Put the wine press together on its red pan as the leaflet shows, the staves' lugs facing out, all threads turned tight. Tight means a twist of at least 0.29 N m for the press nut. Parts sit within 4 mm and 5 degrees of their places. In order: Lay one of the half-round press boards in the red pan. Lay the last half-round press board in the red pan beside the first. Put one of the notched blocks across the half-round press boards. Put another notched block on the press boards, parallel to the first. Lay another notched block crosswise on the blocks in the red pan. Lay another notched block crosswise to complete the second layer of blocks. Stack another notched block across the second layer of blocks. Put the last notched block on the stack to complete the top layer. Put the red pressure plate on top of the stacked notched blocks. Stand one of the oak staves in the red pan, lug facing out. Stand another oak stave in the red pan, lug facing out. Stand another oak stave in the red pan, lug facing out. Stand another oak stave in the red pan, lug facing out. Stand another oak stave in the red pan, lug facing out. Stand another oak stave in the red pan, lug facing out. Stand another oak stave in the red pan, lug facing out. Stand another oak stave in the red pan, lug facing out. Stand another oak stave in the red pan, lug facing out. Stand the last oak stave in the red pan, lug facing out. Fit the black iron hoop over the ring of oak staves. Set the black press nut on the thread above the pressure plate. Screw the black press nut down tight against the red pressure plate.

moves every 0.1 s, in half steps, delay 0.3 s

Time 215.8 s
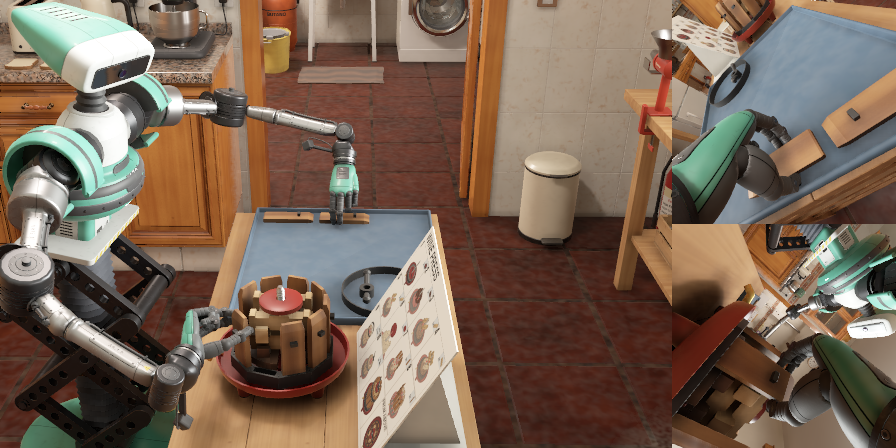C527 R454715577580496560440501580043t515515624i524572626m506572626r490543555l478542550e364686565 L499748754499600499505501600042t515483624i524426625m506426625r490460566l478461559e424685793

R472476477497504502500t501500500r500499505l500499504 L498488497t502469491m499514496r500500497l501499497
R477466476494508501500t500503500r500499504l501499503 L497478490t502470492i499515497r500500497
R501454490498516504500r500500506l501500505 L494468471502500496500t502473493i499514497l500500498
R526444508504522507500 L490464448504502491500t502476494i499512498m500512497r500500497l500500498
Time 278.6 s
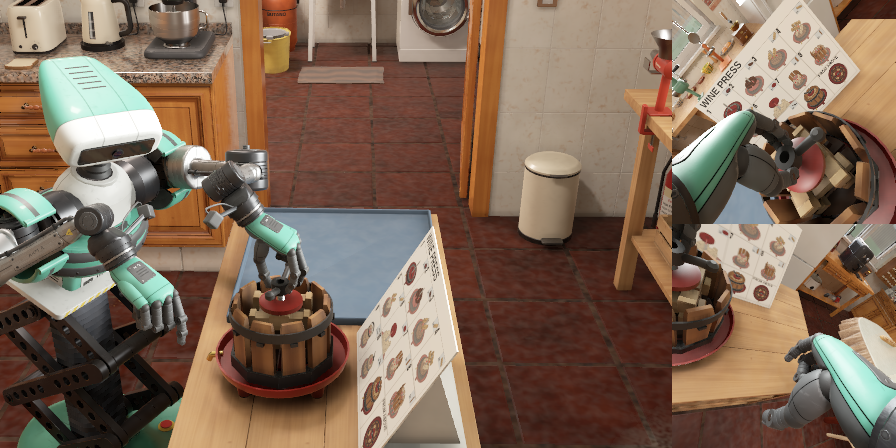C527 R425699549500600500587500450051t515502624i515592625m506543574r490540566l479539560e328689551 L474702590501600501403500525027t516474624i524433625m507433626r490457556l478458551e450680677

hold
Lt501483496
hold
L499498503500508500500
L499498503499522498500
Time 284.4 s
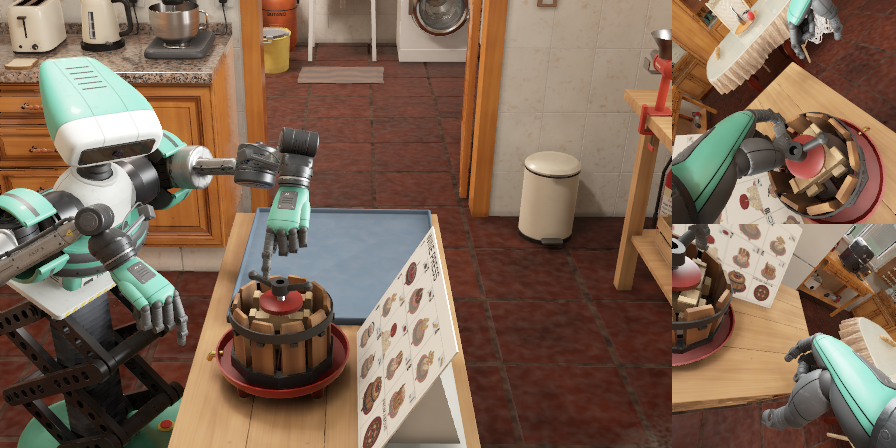C527 R425699549500600500587500450051t515502624i515592625m506543574r490540566l479539560e328690551 L475691596499600507512494599000t533422594i529390621m506460564r490463559l478463555e454681683

L508494533517454502500
L507496531517454502500
L509496532515456503500
L508500530514458501500
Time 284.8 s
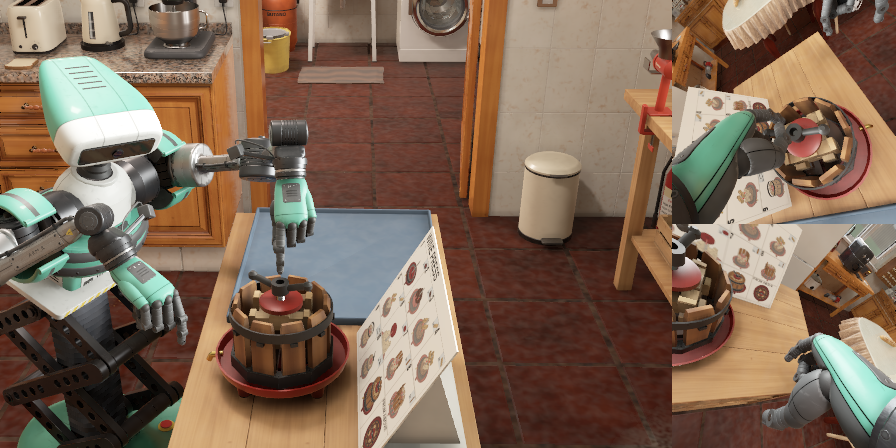C527 R425699549500600500587500450051t515502624i515592625m506543574r490540566l479539560e328689551 L476690603493598517481482596000t532422594i529390621m506460564r490462559l478463555e456679688

L508522518512468500500
L510542501507480500500e505508504
L511542484505490501500e497510490
L508526470e487504473
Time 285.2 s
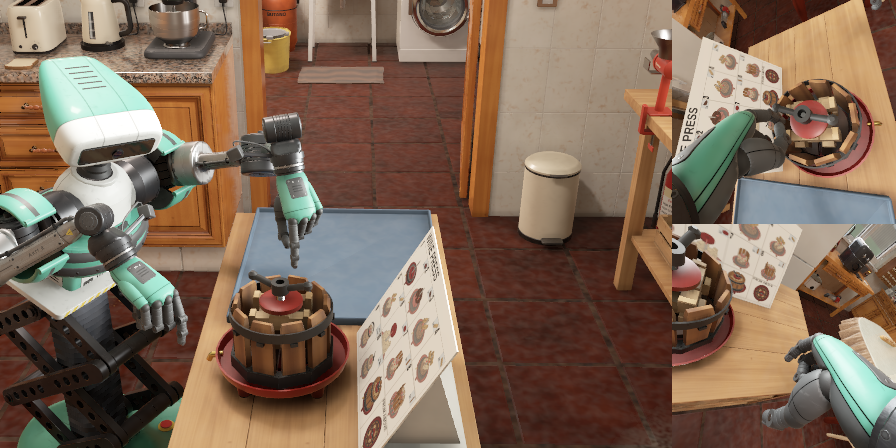C527 R425699549500600500587500450051t515502624i515592625m506543574r490540566l479539560e328689551 L477689610486596524452473583000t532422594i529390621m506460564r490462559l478463555e457677690

L491514449500500500500e474496452
L473504435e462488443
L449500440
L427500459i502498499
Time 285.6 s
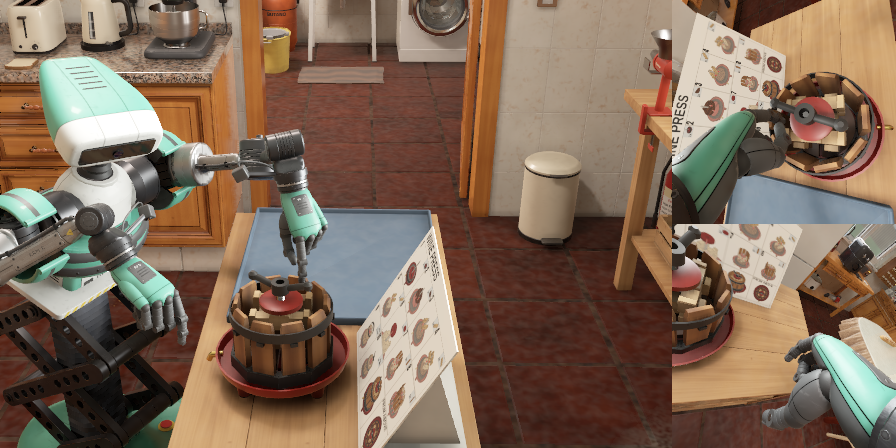C527 R425699549500600500587500450051t515502624i515592625m506543574r490540566l479539560e328689551 L479697606483595526447469579000t532422594i529390621m506460564r490462559l478463555e456679688

L419500496
L426500532
L451500563e541500566
L476498579i501502501e541496578
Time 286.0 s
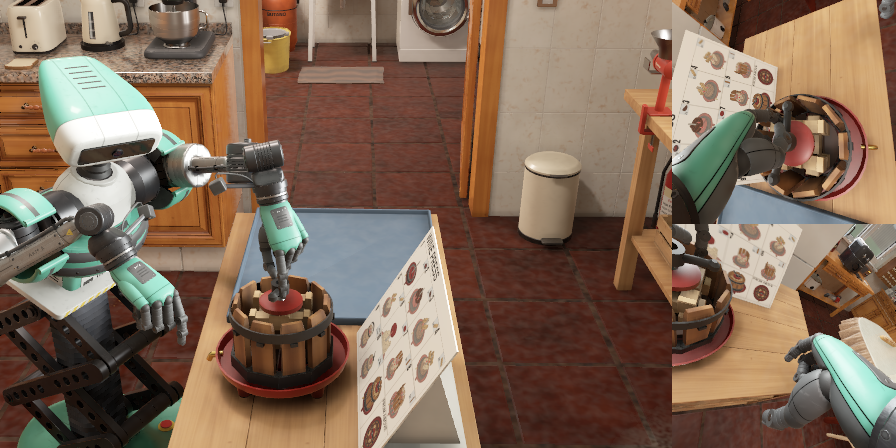C527 R425699549500600500587500450051t515502624i515592625m506543574r490540566l479539560e328689551 L468697595484595525447470579000t532422594i528390621m506460564r490462559l478463555e450677678

L514498580e536502577
L546500566i500503502
L572500539i499504502
L581502508i498503501
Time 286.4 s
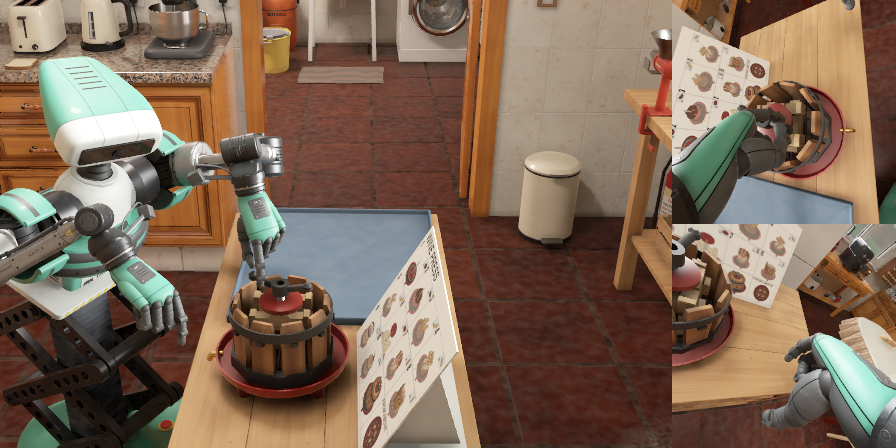C527 R425699549500600500587500450051t515502624i515592625m506543574r490540566l479539560e328689551 L459698607485596525447471580000t532422594i530388620m506460564r490462559l478463555e457678690

L573502471i498500500
L553502441i498499500
L520500423i498498499
L489500421i499499499
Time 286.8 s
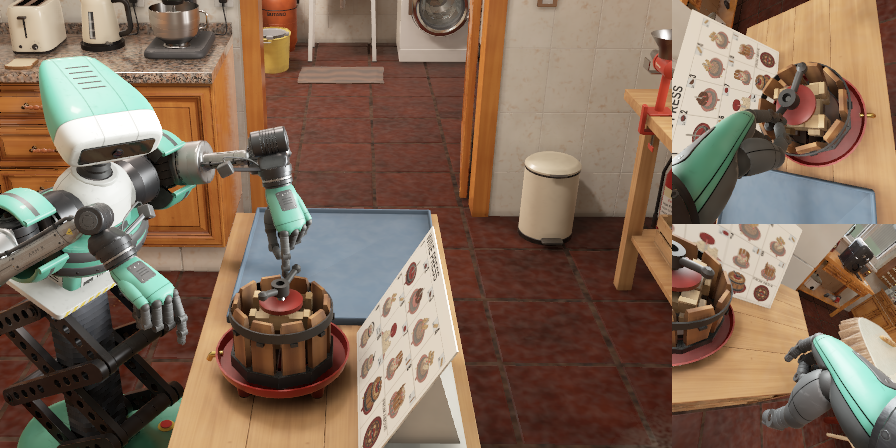C527 R425699550500600500587500450051t515502624i515592625m506543574r490540566l479539560e328689551 L473698614483595525447470580000t532422594i530393623m506460564r490462559l478463555e460680698

L454500434
L431500457i502496498
L419498492e507502512
L422500525i502497499e526504540
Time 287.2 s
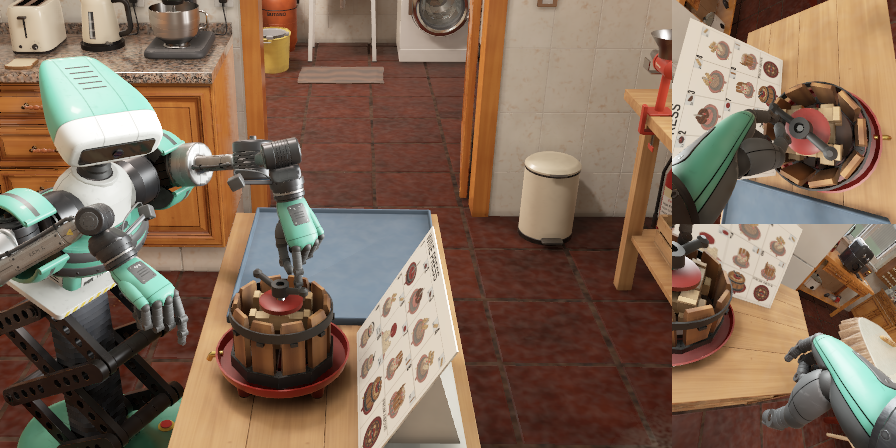C527 R425699549500600500587500450051t515502624i515592625m506543574r490540566l479539560e328689551 L476698599483595526447469579000t532422594i527394622m506460564r490462559l478463555e453677683

L446500557i502500500
L473500576i502500500
L510500580
L541500571i500502501
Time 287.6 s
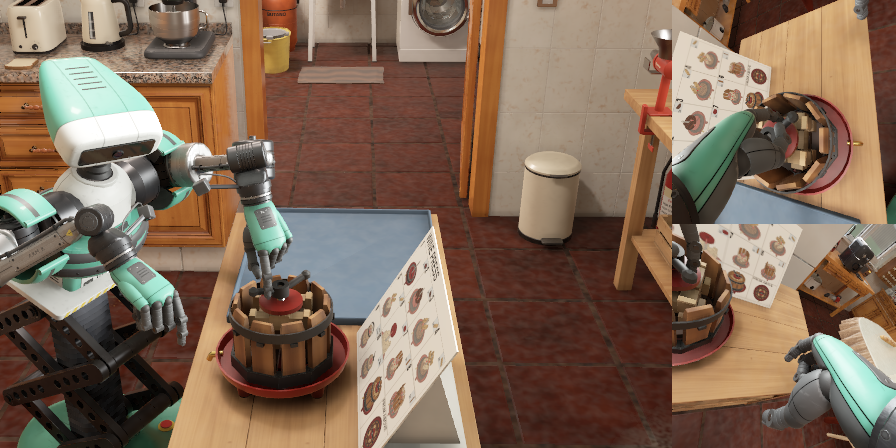C527 R425699549500600500587500450051t515502624i515592625m506543574r490540566l479539560e329690551 L461699599484596525447471579000t532422594i528387620m506460564r490462559l478463555e453677683

L569500543
L580502511i498502501
L575502474i497503502
L558500445
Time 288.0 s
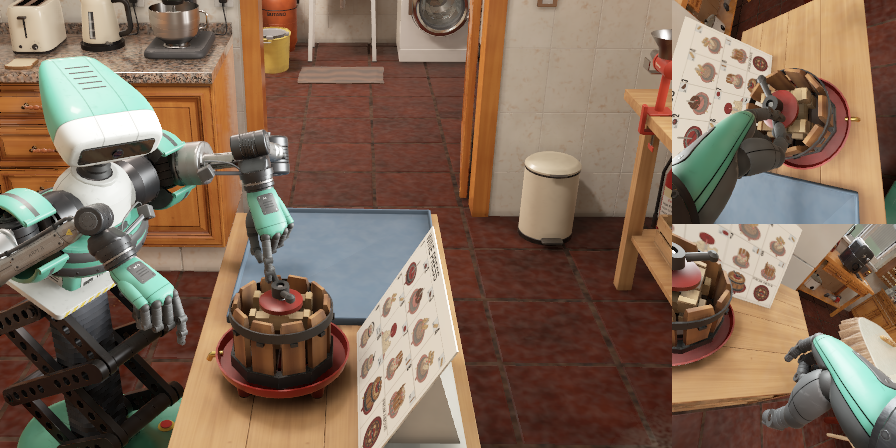C527 R425699549500600500587500450051t515502624i515592625m506543574r490540566l479539560e328689551 L464699613484596525447471580000t532422594i531387620m506460564r490462559l478463555e460681697

L526500425
L492502419i499499500
L455500431i500499500
L431500453e478492471
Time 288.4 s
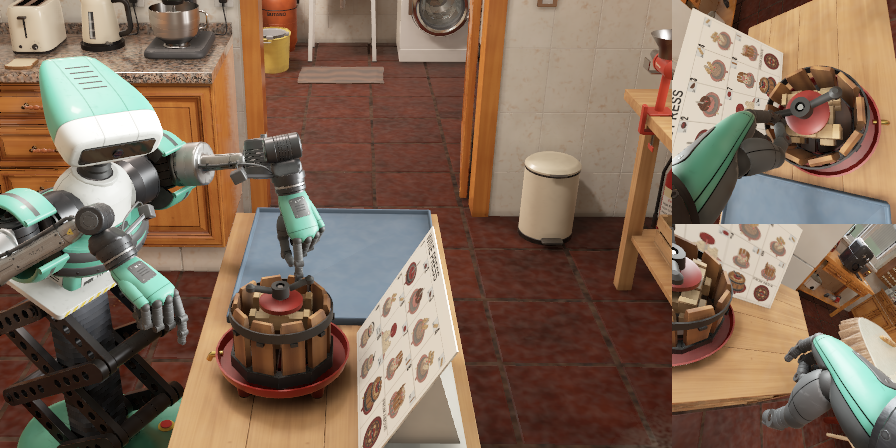C527 R425699550500600500587500450051t515502624i515592625m506543574r490540566l479539560e328689551 L478699608483595525448469579000t532422594i528393623m506460564r490462559l478463555e458680692

L419498487i501500500e503498505
L420500521i502501500e523504531
L442498555i502501499
L468500576i502500499
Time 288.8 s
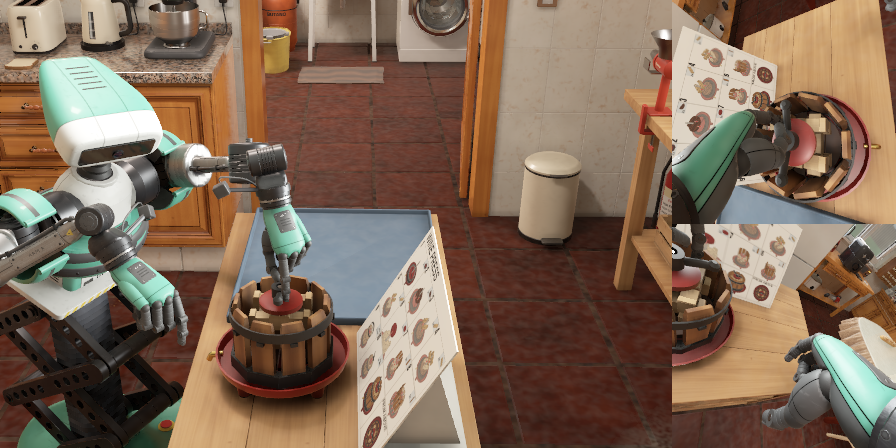C527 R425700549500600500587500450051t515502624i515592625m506543574r490540566l479539560e329689551 L469700595484595526447470579000t532422594i526392623m506460564r490462559l478463555e451677680

L507500579i502499499
L539500570
L566500545
L579500516i498501501
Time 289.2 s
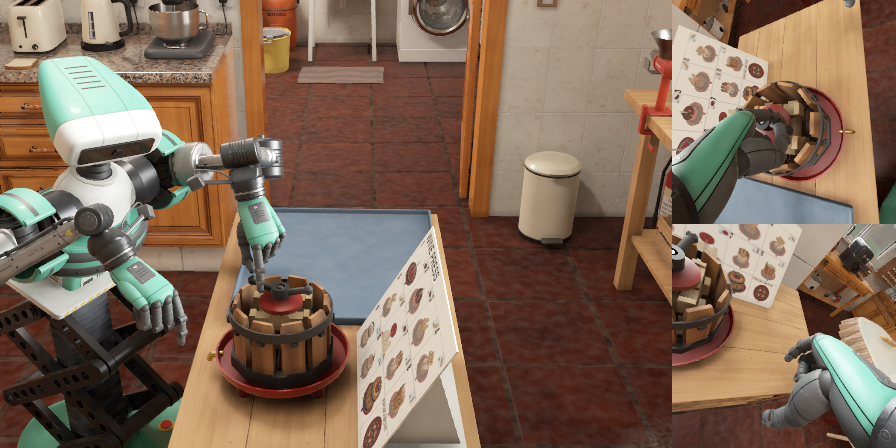C527 R425699549500600500587500450051t515502624i515592625m506543574r490540566l479539560e328689551 L459700606485596525447471580000t532422594i530389621m506460564r490462559l478463555e457679690

L576502479i498501501
L562502448i497500500
L529500427
L497500420
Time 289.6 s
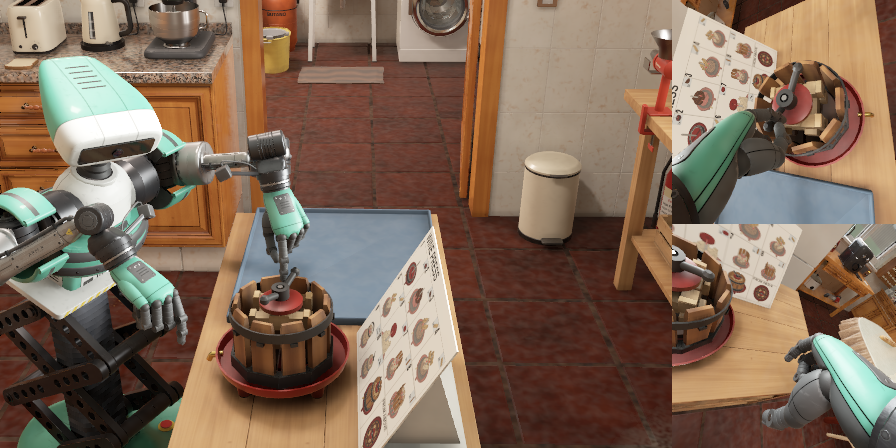C527 R425699550500600500587500450051t515502624i515592625m506543574r490540566l479539560e328689551 L472700614484595525447470580000t532422594i530391621m506460564r490462559l478463555e461682698

L459500429i500497499
L433500449e475490466
L421500484i501497499e501498502
L421500519i502498499e522506529
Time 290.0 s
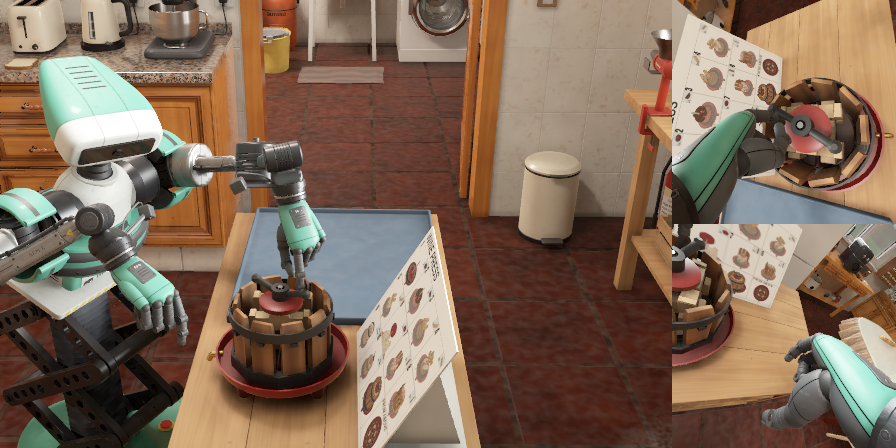C527 R425699549500600500587500450051t515502624i515592625m506543574r490540566l479539560e328689551 L477700600483595526447469579000t532422594i527392622m506460564r490462559l478463555e454679684

L438500552i502500500e536512553
L465500574i502502501
L503500580i502503501
L532502574i501504502
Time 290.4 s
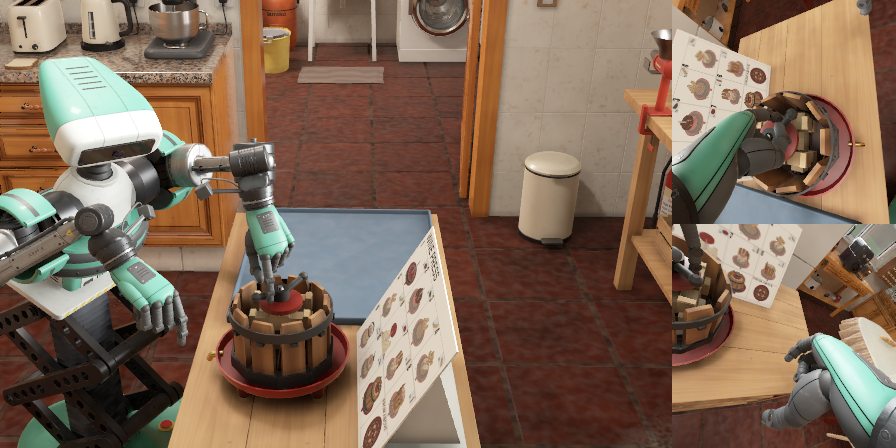C527 R425699549500600500587500450051t515502624i515592625m506543574r490540566l479539560e328689551 L462701598484596525447470579000t532422594i528387620m506460564r490462559l478463555e453679683

L546500552i499505502
L546500527
L528500509
L511500503i498501500
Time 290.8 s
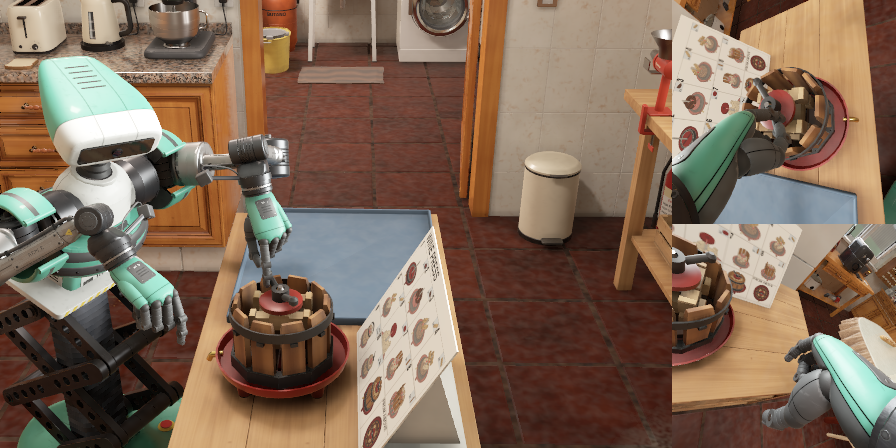C527 R425699549500600500587500450051t515502624i515592625m506543574r490540566l479539560e328689551 L463701613484596525447471580000t532422594i531389621m506460564r490462559l478463555e460682696

Li498500500
hold
hold
L504498500i499498500
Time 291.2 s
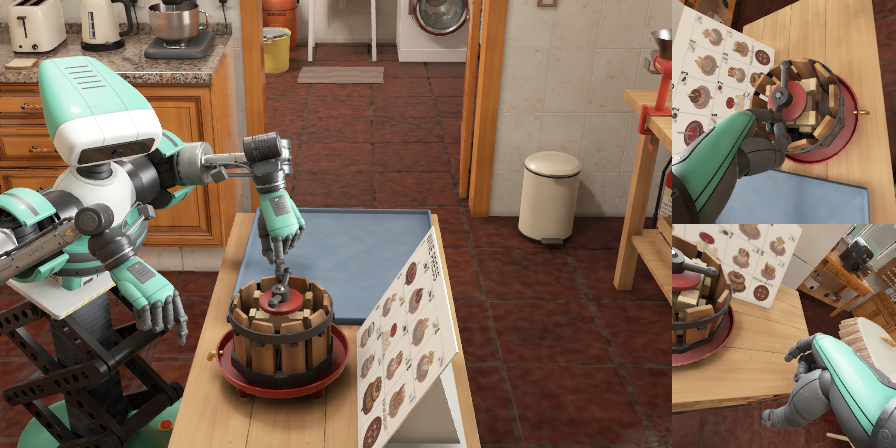C527 R425699549500600500587500450051t515502624i515592625m506543574r490540566l479539560e328689551 L468701615484595525447470580000t532422594i529393622m506460564r490462559l478463555e461683700

L511498498i499498499
L513500499
L513500499i499498499
L513500499
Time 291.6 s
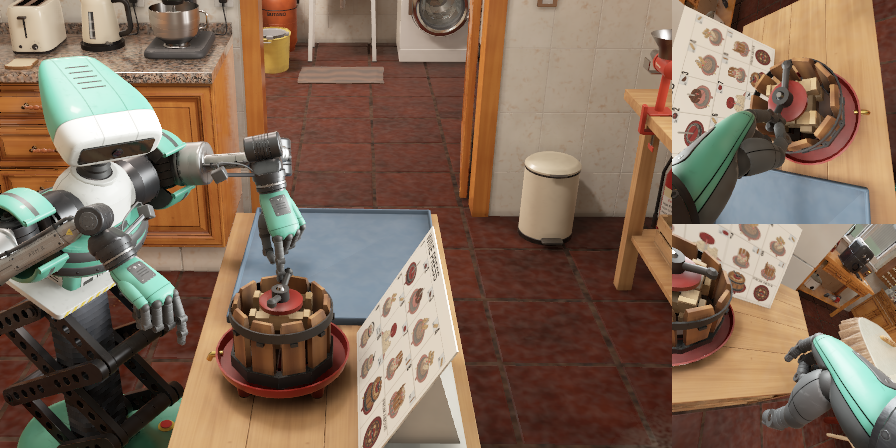C527 R425699549500600500587500450051t515502624i515592625m506543574r490540566l479539560e328689551 L468701615484595525447470580000t532422594i529392622m506460564r490462559l478463555e461683699

L512500497
L512500497i499497499
L514500496
L513500495
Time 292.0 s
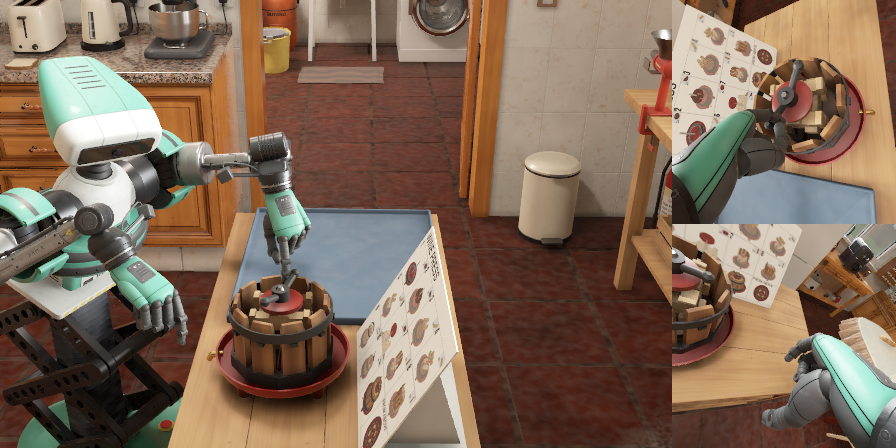C527 R425699549500600500587500450051t515502624i515592625m506543574r490540566l479539560e328689551 L471701615484595525448470580000t532422594i529392622m506460564r490462559l478463555e461683699

L513500495i498496499
L513500495i498495498
L514500492i498494498
L514500492i497493497
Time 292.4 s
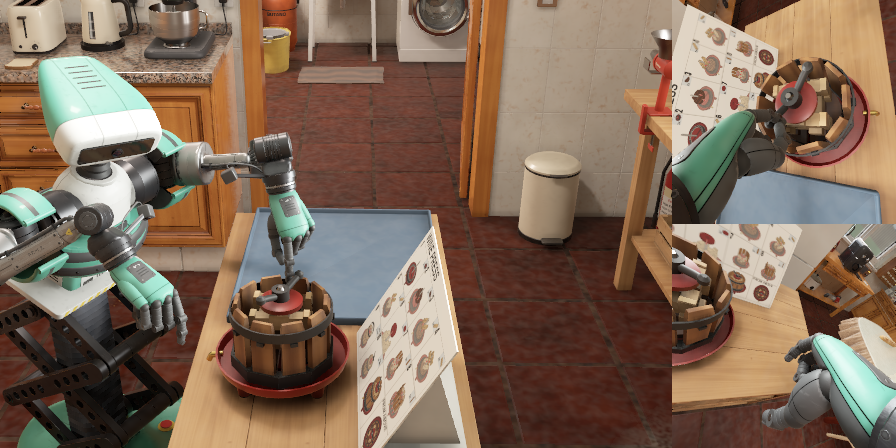C527 R425699549500600500587500450051t515502624i515592625m506543574r490540566l479539560e328689551 L473701614484595525448470580000t532422594i530393622m506460564r490462559l478463555e461683698

L514500492i497492497
L513500490
L515502489i497490496
L515502489i497489496
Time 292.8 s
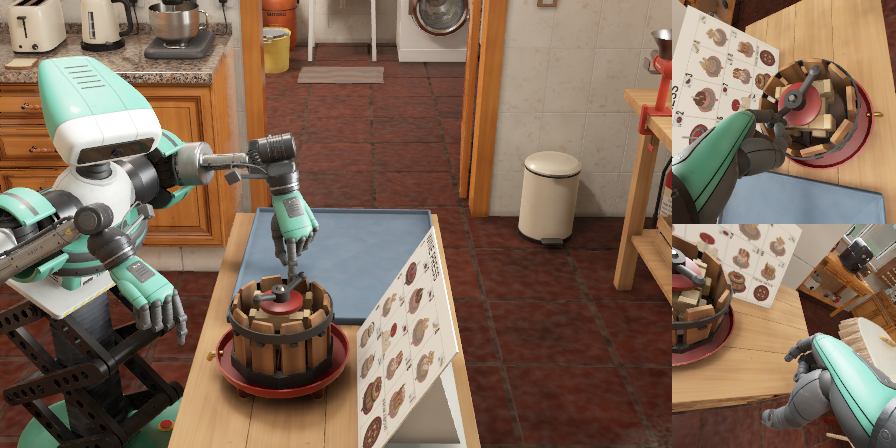C527 R425699550500600500587500450051t515502624i515592625m506543574r490540566l479539560e328689551 L475701613484595525448470580000t532422594i529395623m506460564r490462559l478463555e460682697

L502502503500498500500i497488496
Li496487496
Li497487495
Li497488495
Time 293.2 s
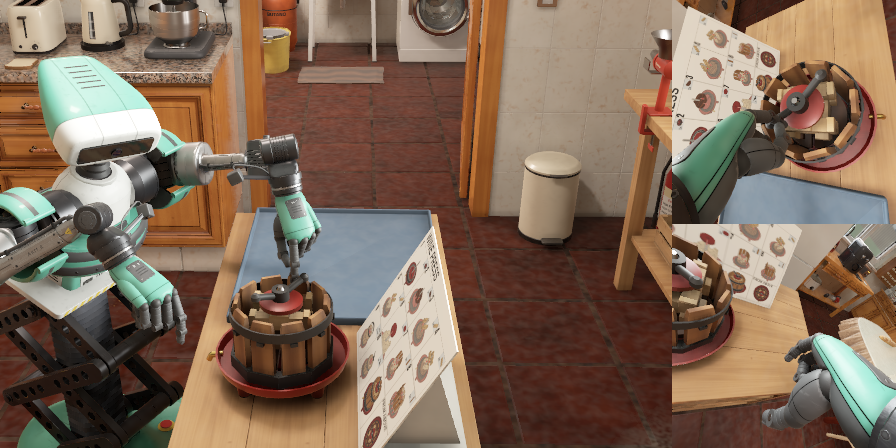C527 R425699550500600500587500450051t515502624i515592625m506543574r490540566l479539560e328689551 L476701612484595526449470580000t532422594i529398624m506460564r490462559l478463555e460682695

hold
Li498488494
L509500499499496498500i498488494
Li498487494
Li498486494
hold
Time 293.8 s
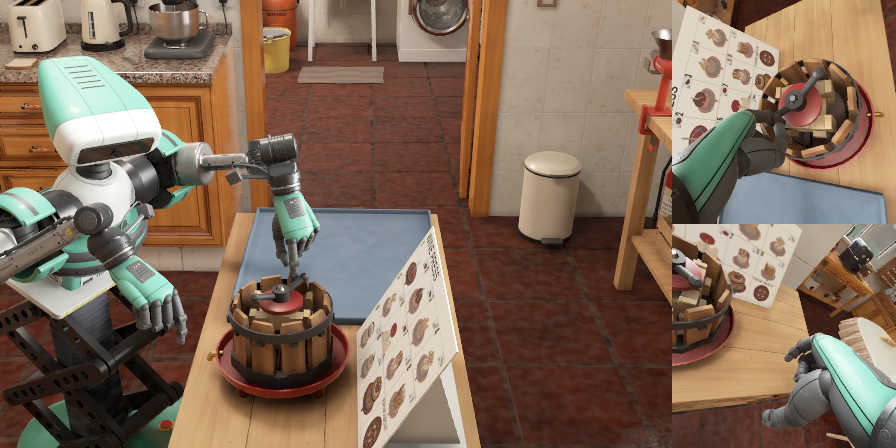C527 R425699550500600500587500450051t515502624i515592625m506543574r490540566l479539560e328689551 L475701613484595526449470580000t532422594i528392622m506460564r490462559l478463555e460682696

Li498486493
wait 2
L508500493500494500500
L509500492
L509500492499494498500
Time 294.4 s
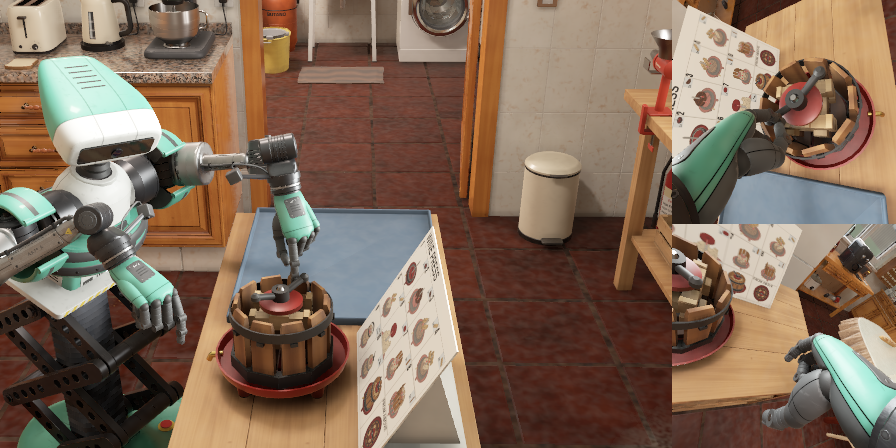C527 R425699550500600500587500450051t515502624i515592625m506543574r490540566l479539560e328689551 L475701613484595526449470580000t532422594i529392622m506460564r490462559l478463555e460682696

hold
hold
Li497485493
Li497484493
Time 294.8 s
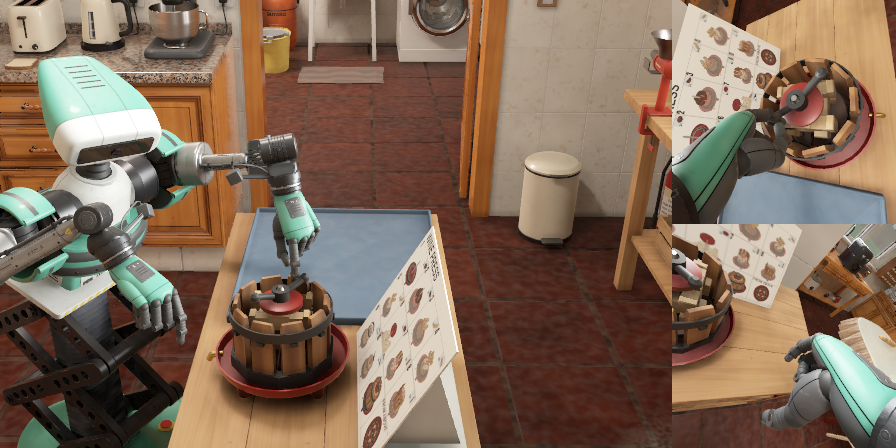C527 R425699550500600500587500450051t515502624i515592625m506543574r490540566l479539560e328689551 L475701613484595526447470579000t532422594i529393622m506460564r490462559l478463555e460682696

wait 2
L492498502498496501500i497483492
L479490508i497482492
L476468507i498484492
L480442505497496499500
L489440509i500492495
L500454521i503506504
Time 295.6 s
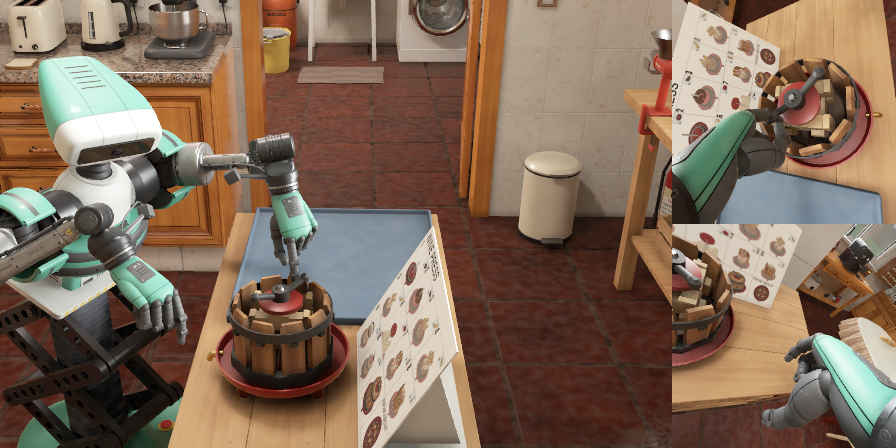C527 R425699550500600500587500450051t515502624i515592625m506543574r490540566l479539560e328689551 L473701614483595525447469579000t532422594i526385619m506460564r490462559l478463555e461683697

L521476548499498498500i503514507
L541492578496496498500e523508570
L554506605494490497500i501508503e528522599
L560514618493486495500i500503502e523528614
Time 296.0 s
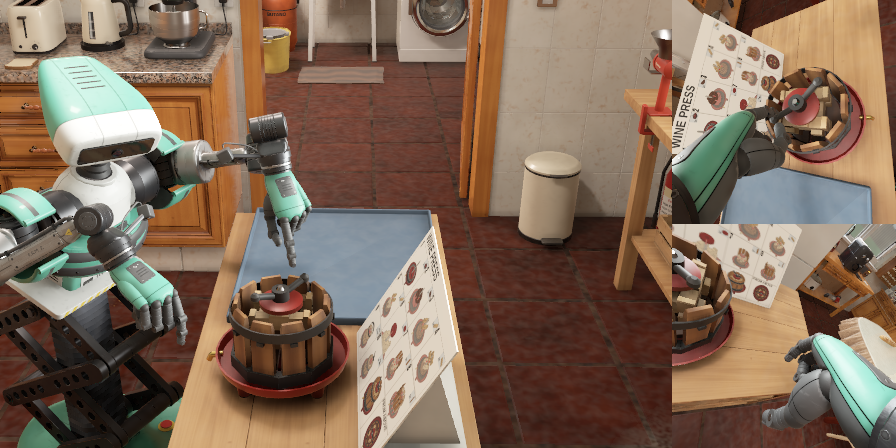C527 R425699549500600500587500450051t515502624i515592625m506543574r490540566l479539560e328689551 L471690616483596524445470578000t532422594i526375614m506460564r490462559l478463555e460678697

L563522623494486494500i500502501e513532617
L565522622494486494500
L563524623493484495500
L562528621493484495500
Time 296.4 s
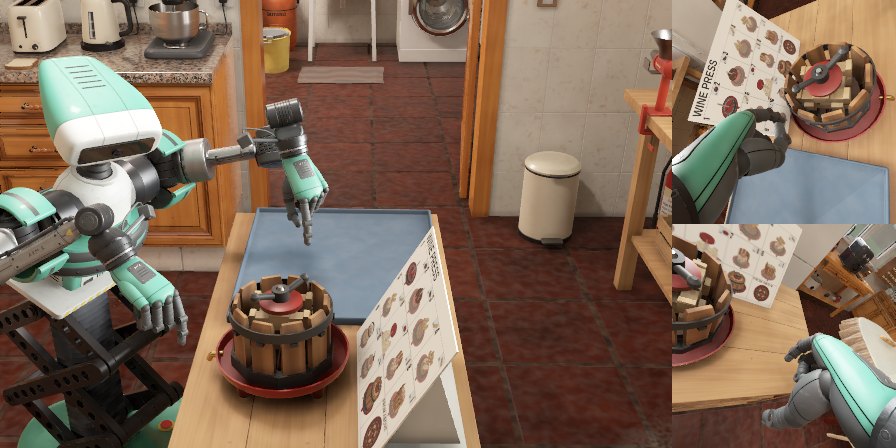C527 R425699549500600500587500450051t515502624i515592625m506543574r490540566l479539560e328689551 L481691635484597519440475576000t532422594i529389621m506460564r490462559l478463555e464682716

L559526614494488494500
L552524601497492495500
L540520576498494497500
L525514550
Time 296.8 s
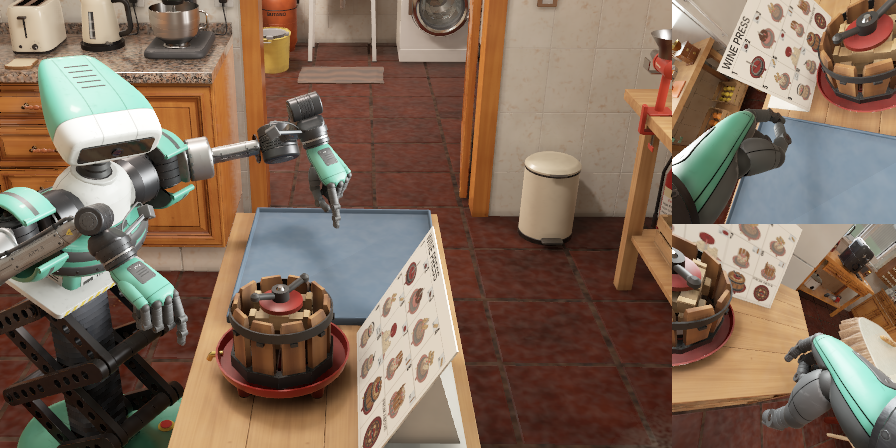C527 R425699549500600500587500450051t515502624i515592625m506543574r490540566l479539560e328689551 L493696661487598512431482570000t532422594i529390621m506460564r490462559l478463555e462689740

L511508523
L504502507
hold
hold
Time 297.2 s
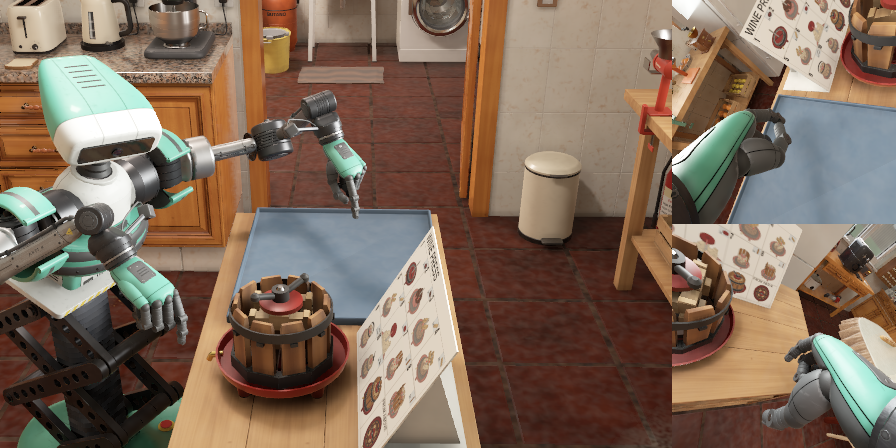C527 R425699550500600500587500450051t515502624i515592625m506543574r490540566l479539560e328689551 L501700678489599510427486567000t532422594i529390621m506460564r490462559l478463555e457693753

hold
hold
hold
hold
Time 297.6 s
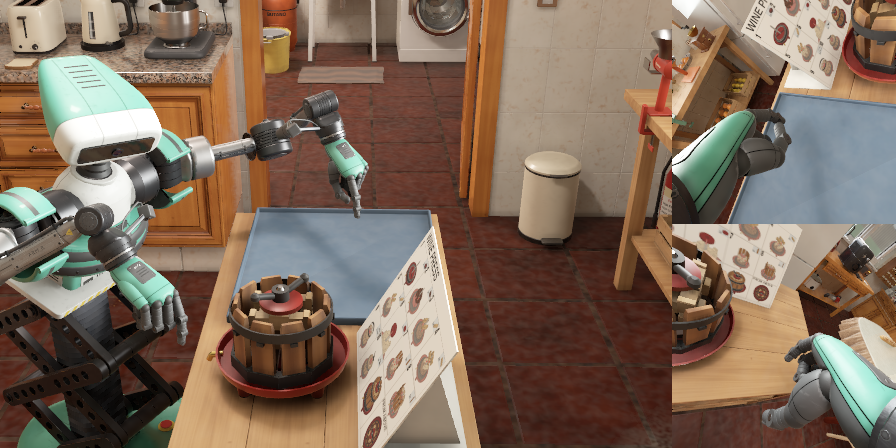C527 R425699549500600500587500450051t515502624i515592625m506543574r490540566l479539560e328689551 L502701678489599510427485567000t532422594i529390621m506460564r490462559l478463555e457693754

hold
hold
hold
hold
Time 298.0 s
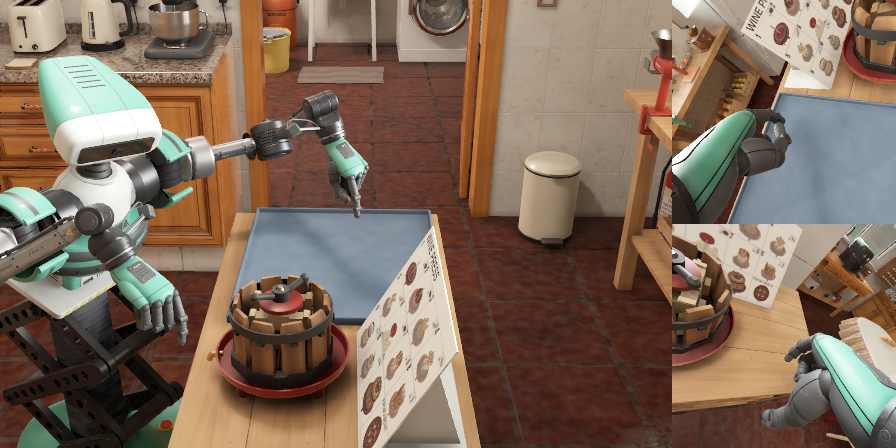C527 R425699549500600500587500450051t515502624i515592625m506543574r490540566l479539560e328689551 L502701678489599510427485567000t532422594i529390621m506460564r490462559l478463555e457693754

done
